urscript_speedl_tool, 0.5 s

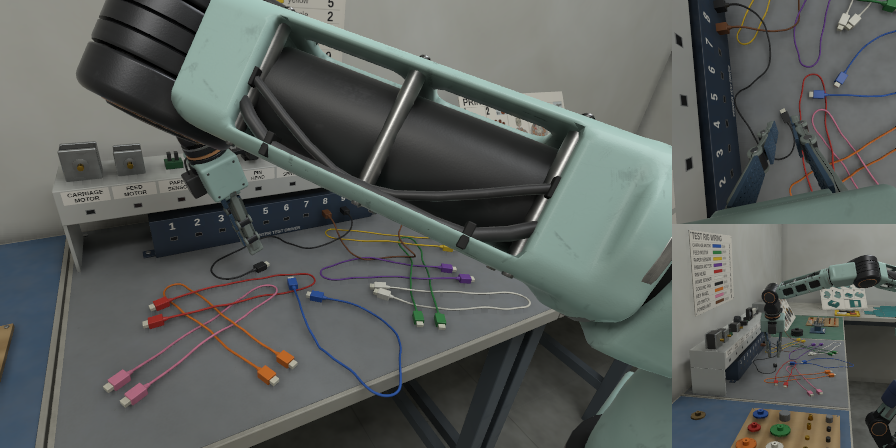R -138 387 625, 27 95 18, 56 0 -83, 25. Base. Camera 1263, 3 49 87, 100 -6 0

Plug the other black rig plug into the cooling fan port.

speedl(in_tool([-0.016, 0.010, 0.085, 0.12, 0.00, -0.30]), a=5)
rq_move(209)
set_base([0.000, 0.000, 0.000])
